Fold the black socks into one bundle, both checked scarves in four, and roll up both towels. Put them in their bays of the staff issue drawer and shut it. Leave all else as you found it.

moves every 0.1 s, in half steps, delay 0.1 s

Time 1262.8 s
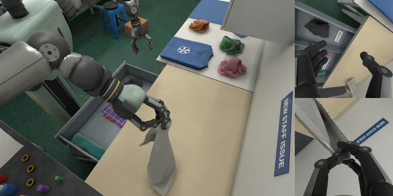C553 R509598304574564481560450563000t500500641i523494641m500518649r477498642e396561275 L487658466523594476596475491080t500549645i523452647m500452647r477452647e426578541

R493472522479482501500
R493472522479482501500
R494470520481480500500
R494472520481480500500
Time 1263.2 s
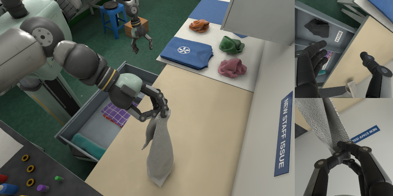C553 R508592309576562481550461577000t500501641i523494641m500518649r477497642e396557277 L487658466523594476596475491080t500549645i523452647m500452647r477452647e426578541

R493476519482482502500
R494484513488490500500
hold
hold
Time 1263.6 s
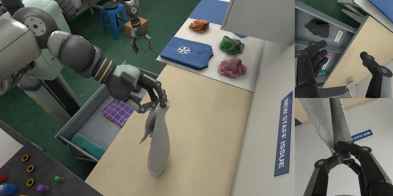C553 R507588313578560483542470586000t500501641i523494641m500518649r477497642e395555278 L487658466523594476596475491080t500549645i523452647m500452647r477452647e426578541

hold
hold
R497488509491492501500
R495478518482484502500
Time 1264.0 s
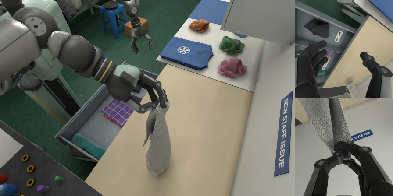C553 R507588312578560483541471586000t500501641i523494641m500518649r477497642e395555278 L487658466523594476596475491080t500549645i523452647m500452647r477452647e426578541

R493474522479480501500
R493476522479480501500t500513492
R494478520479480501500
R494480520479482501500e499482510
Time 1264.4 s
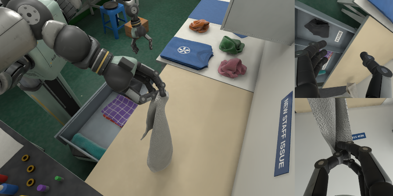C553 R507583317580559486528485595000t500501640i523494641m500518649r477497642e395553279 L487658466523594476596475491080t500549645i523452647m500452647r477452647e426578541

R494480520481482503500
R495480522482482502500
R494482520481482500500
R494482520479480501500
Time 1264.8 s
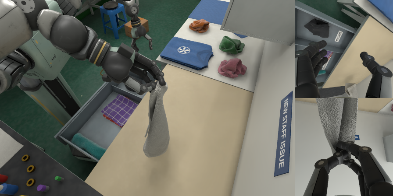C553 R506579322581558488515499599000t500502640i523494641m500518649r477497641e395550281 L487658466523594476596475491080t500549645i523452647m500452647r477452647e426578541

R494482520479480501500
R494484520481482500500
R493486522480482499500
R493488522480484499500
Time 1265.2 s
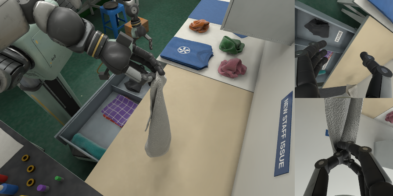C553 R505576326582557492500514599000t500502640i523494641m500518650r477496641e395548282 L487658466523594476596475491080t500549645i523452647m500452647r477452647e426578541

R494488520480484499500
R494486520480484499500
R494486520480484499500
R495488522480482499500
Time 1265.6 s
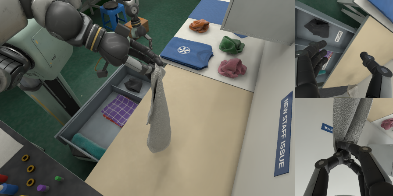C553 R505573331583555493488529595000t500502640i523494641m500518650r477496641e395547283 L487658466523594476596475491080t500549645i523452647m500452647r477452647e426578541

R495488522482482498500e497490507
R494486520482484498500
R494486520479484497500
R494488520479484497500
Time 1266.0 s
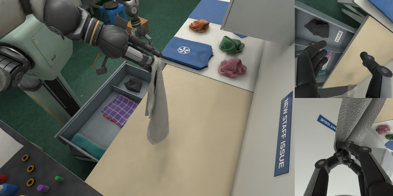C553 R504571336585553496477543587000t500502640i523494641m500518650r477496641e394545284 L487658466523594476596475491080t500549645i523452647m500452647r477452647e426578541

R494488520480484499500
R494488520482484498500
R494488520482482498500
R494490520480484499500
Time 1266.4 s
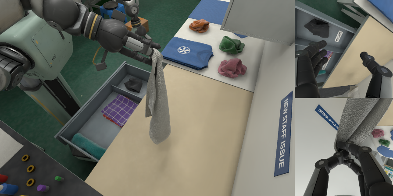C553 R503569341586551499467556576000t500502640i523494641m500518650r477496641e394543285 L487658466523594476596475491080t500549645i523452647m500452647r477452647e426578541

R494490520480484499500
R495490522479484497500
R497490521481484496500
R496490519482484498500
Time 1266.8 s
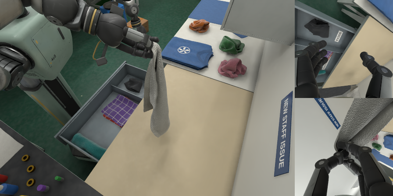C553 R503567346587550502460567562000t500503640i523494641m500518650r477496641e394542286 L487658466523594476596475491080t500549645i523452647m500452647r477452647e426578541

R494490520480484499500
R494490520480482499500
R494492520480484499500e500490507
R496492519482484498500e499488510
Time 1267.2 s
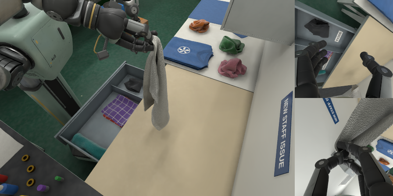C553 R502565350587549506453576546000t500503640i523494641m500518650r477496641e395541287 L487658466523594476596475491080t500549645i523452647m500452647r477452647e426578541

R497492521482484498500
R496494519480484499500
R494494520479484497500
R495494522481482496500
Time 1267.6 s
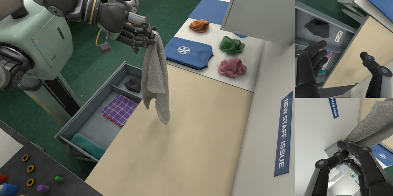C553 R502564355586549509450582528000t500503640i523494641m500519650r477496641e395539289 L487658466523594476596475491080t500549645i523452647m500452647r477452647e426578541

R495496522480482499500
R496496519480484499500
R496496519482484498500
R496498519482484498500
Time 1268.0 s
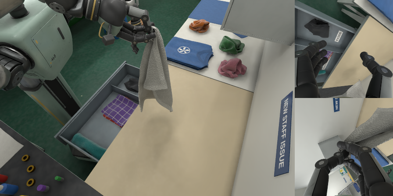C553 R502564360586550513449586509000t500503640i523494641m500519650r477496641e396537291 L487658466523594476596475491080t500549645i523452647m500452647r477452647e426578541

R496498512
hold
R496498498500500500500
R496498498
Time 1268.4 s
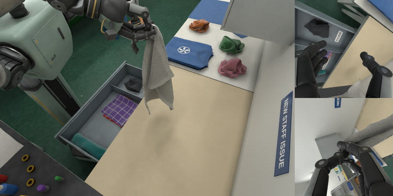C553 R502564362585550515449586501000t500503640i523494641m500519650r477496641e396537291 L487658466523594476596475491080t500549645i523452647m500452647r477452647e426578541

hold
hold
hold
R496498498
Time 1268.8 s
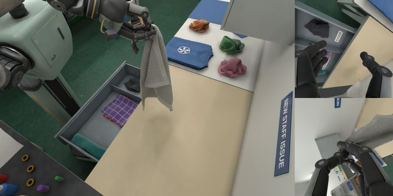C553 R502564362585550515449586501000t500503640i523494641m500519650r477496641e396537291 L487658466523594476596475491080t500549645i523452647m500452647r477452647e426578541

hold
hold
hold
hold
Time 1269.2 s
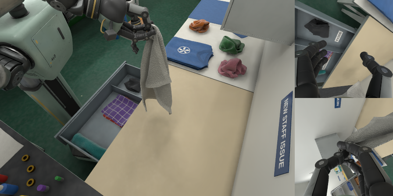C553 R502564362585550515449586501000t500503640i523494641m500519650r477496641e396537291 L487658466523594476596475491080t500549645i523452647m500452647r477452647e426578541

hold
hold
hold
hold
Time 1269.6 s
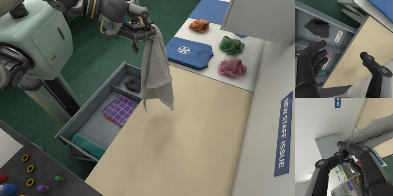C553 R502564362585550515449586501000t500503640i523494641m500519650r477496641e396537291 L487658466523594476596475491080t500549645i523452647m500452647r477452647e426578541

hold
hold
hold
hold
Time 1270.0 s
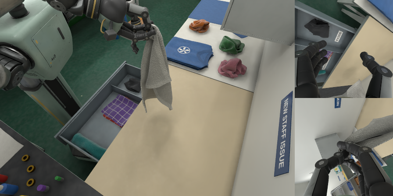C553 R502564362585550515449586501000t500503640i523494641m500519650r477496641e396537291 L487658466523594476596475491080t500549645i523452647m500452647r477452647e426578541

hold
B500503493
B500508479
B501514461
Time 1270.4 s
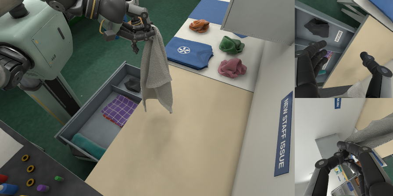C553 R501564360585550514449586501000t500503640i523494641m500519650r477496641e395537291 L488658465522594476596475490080t500549645i523452647m500452647r477452647e427578541

B502520447
B502523438
B502524435
B502523438
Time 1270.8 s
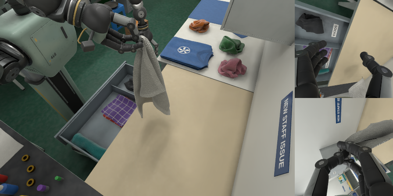C553 R493564346587550500450586510000t500503640i523494641m500519650r477496641e379537295 L498658451518594473593475474080t500549645i523452647m500452647r477452647e448578536

B502520445
B501516456
B501510472
hold
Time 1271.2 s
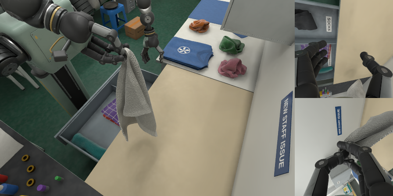C553 R484564334585550486452586517000t500503640i523494641m500519650r477496641e362537301 L504658437514595470588475460080t500549645i523452647m500452647r477452647e470578528

hold
hold
hold
hold
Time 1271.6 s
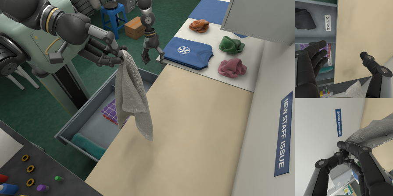C553 R483564333585550486452586518000t500503640i523494641m500519650r477496641e360537302 L504658436514594470588475459080t500549645i523452647m500452647r477452647e472578527

R499498502
hold
hold
hold
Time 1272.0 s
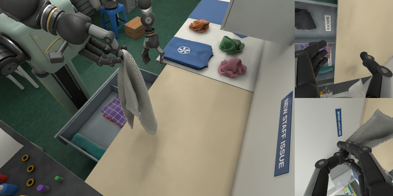C553 R483564333585550486452586517000t500503640i523494641m500519650r477496641e360537302 L505658436514594470588475459080t500549645i523452647m500452647r477452647e472578527

E504499
E523497
E551495
E574493
